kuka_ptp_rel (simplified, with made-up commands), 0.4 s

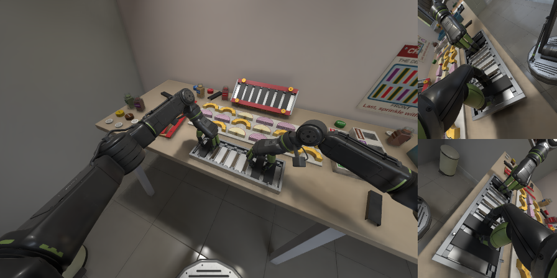R joints 56 58 -59 107 87 -63 -24, 455 -194 31, -1 -1 -100, 43 90 -2, 27, tips 16 26 124, 24 68 125, 6 67 125, -10 43 56, -22 41 51. L joints 75 3 -62 37 96 -90 -86, 560 6 30, 1 1 -100, 43 90 1, 27, tips 15 -26 124, 23 -68 125, 7 -68 125, -10 -43 56, -22 -42 51. Torso joints 420. Base. Head 0 44. Camera 106 -2 513, 72 0 -70, 0 -100 0

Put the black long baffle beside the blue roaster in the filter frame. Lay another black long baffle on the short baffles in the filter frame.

R: PTP_REL {A1 0.48, A2 -0.16, A3 0.17, A4 0.14, A5 0.11, A6 -0.52, A7 0.43}
R: GRIP(32.3)
R: SET_thumb({thumb_x -0.5, thumb_y -17.2, thumb_z 3.4})
R: SET_index({index_x 1.5, index_y 10.0, index_z 2.0})
R: SET_middle({middle_x -0.5, middle_y 10.8, middle_z 3.3})
L: PTP_REL {A1 0.19, A2 -0.03, A3 0.15, A4 0.53, A5 -0.04, A6 -0.16, A7 0.67}
L: GRIP(33.1)
L: SET_thumb({thumb_x -1.5, thumb_y 18.1, thumb_z 4.2})
L: SET_index({index_x 1.3, index_y -11.2, index_z 2.0})
L: SET_middle({middle_x 0.2, middle_y -11.6, middle_z 3.3})
